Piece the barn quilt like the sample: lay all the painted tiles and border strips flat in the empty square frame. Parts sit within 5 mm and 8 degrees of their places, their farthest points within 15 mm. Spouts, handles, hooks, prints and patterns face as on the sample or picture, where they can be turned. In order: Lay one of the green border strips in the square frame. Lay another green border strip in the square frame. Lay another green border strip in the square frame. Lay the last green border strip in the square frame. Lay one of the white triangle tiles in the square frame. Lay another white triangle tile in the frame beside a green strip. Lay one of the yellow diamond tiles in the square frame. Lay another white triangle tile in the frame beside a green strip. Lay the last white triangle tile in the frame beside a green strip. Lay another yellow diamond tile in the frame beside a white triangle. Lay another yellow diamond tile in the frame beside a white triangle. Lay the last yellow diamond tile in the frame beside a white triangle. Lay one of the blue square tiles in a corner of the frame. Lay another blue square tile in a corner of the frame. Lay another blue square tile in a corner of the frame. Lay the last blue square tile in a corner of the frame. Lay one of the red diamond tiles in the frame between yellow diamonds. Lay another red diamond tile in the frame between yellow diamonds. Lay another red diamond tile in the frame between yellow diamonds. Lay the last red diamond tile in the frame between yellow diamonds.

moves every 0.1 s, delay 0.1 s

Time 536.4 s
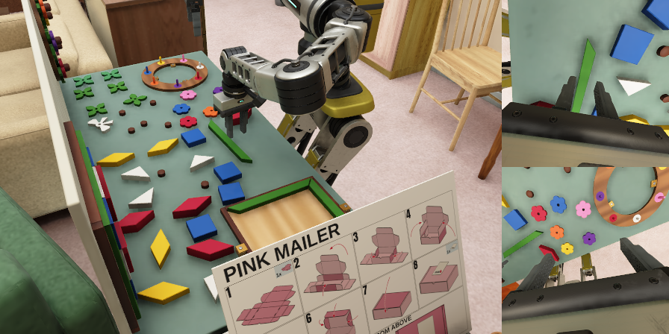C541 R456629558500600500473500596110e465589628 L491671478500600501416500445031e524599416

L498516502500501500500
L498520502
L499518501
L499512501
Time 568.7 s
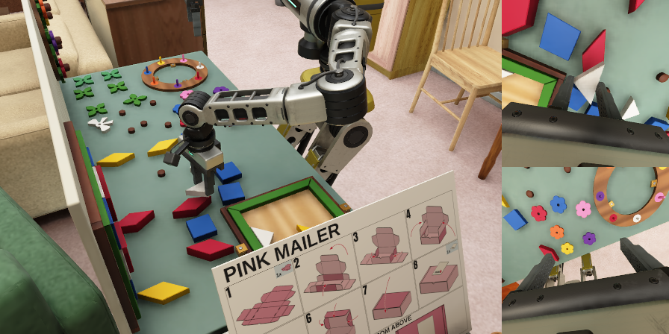C541 R456629558500600500473500596110e465589628 L477672425499600500436499577037e545600409

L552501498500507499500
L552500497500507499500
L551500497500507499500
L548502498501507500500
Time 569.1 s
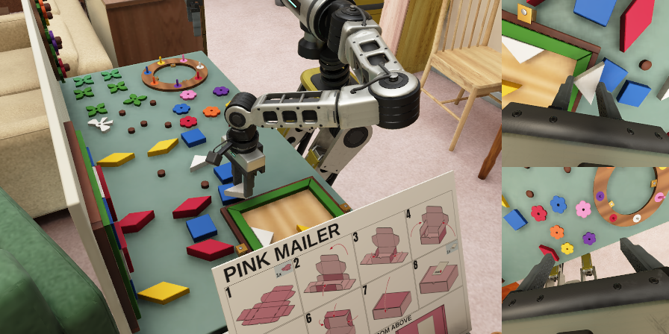C541 R456629558500600500473500596110e465589628 L500673424499600500446500584037e569601409

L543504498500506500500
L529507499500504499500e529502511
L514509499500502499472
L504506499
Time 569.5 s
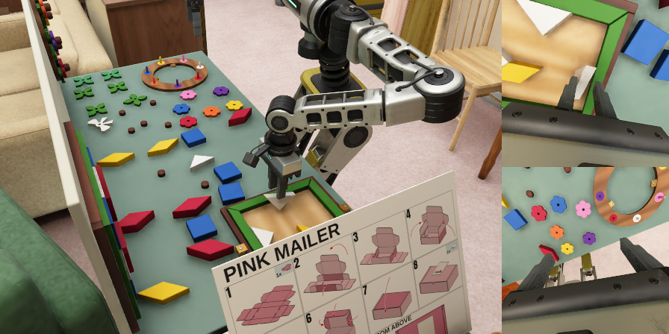C541 R457629558500600500473500596110e465589628 L518674424499600500454500589027e587601414

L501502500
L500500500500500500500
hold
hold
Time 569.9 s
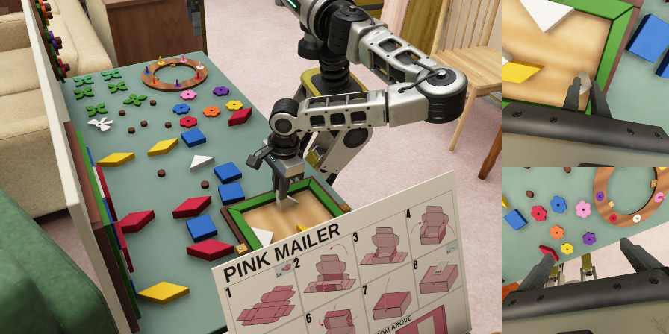C541 R456629558500600500473500596110e465589628 L519675423499600499454500589017e588601414

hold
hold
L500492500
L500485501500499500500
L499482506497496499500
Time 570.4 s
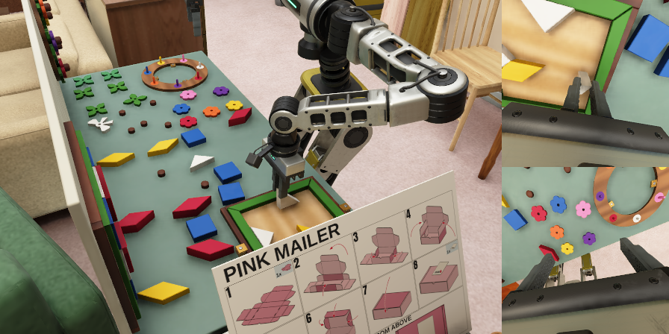C541 R456629558500600500473500596110e465589628 L519673423499600500454500589017e589601414

L498484513494491496500
L497491525490483492500
L497499536486476489500
L498502541485472486500
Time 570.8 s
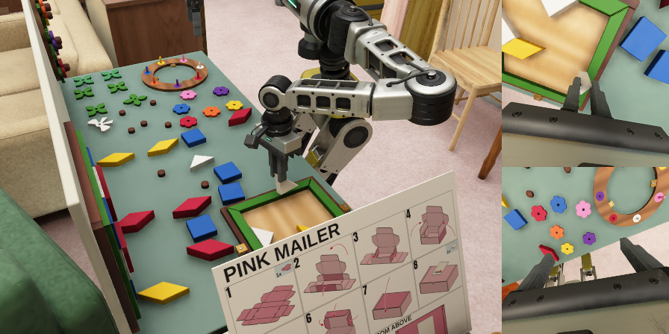C541 R457629558500600500473500596110e465589628 L518668432509599489438515577017e582601412

L498502544486470483500
L499501546488470482500e412504506
L499500548489470481500e420506516
L498500547492471480500e434508521
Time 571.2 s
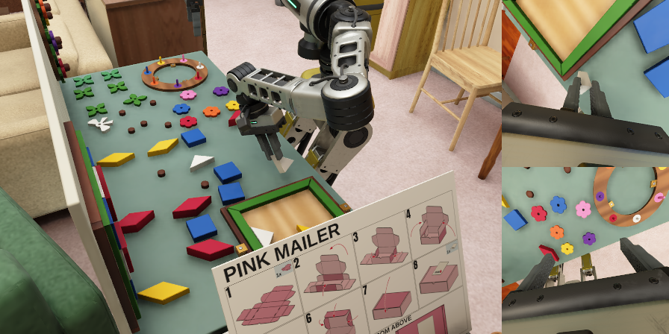C541 R456629558500600500473500596110e465589628 L517668451542589480420546539017e545603409

L498501545495473481500e451512521
L498505536497479486500
L499509525499485490500
L499514514500492495500
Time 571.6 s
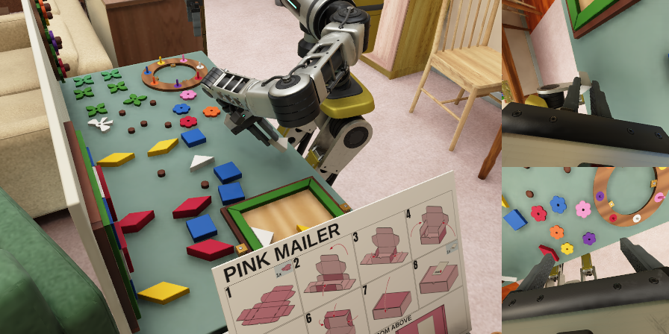C541 R456629558500600500473500596110e465590628 L516670469568573493427568507017e522607418

L500516505500497498500
L500510501500499500500
hold
hold
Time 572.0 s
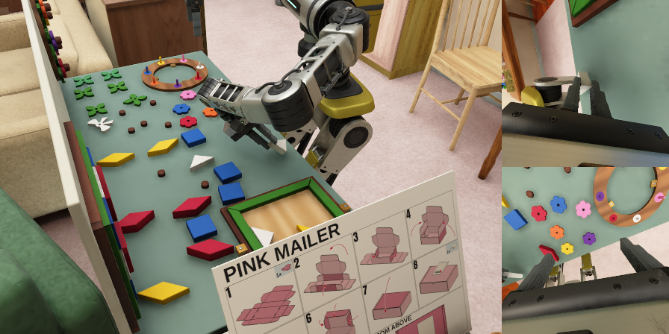C541 R456629558500600500473500596110e465589628 L516675471571571497429571503017e520611420

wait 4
L499501500
hold
L500500501
hold
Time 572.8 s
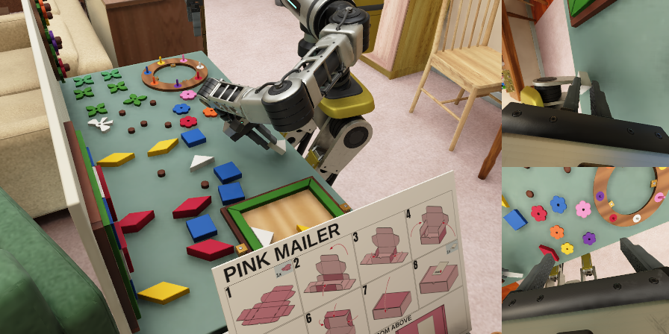C541 R456629558500600500473500596110e465589628 L516675471570571497429571503017e520611420

L498500501
L493500502
L484500505
L473501509
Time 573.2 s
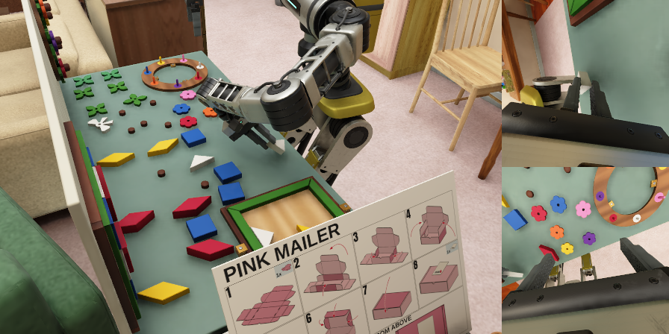C541 R456629558500600500473500596110e465589628 L514675472571571497429571503017e518612421

L469501510
L472501510
L480504507
L490508503
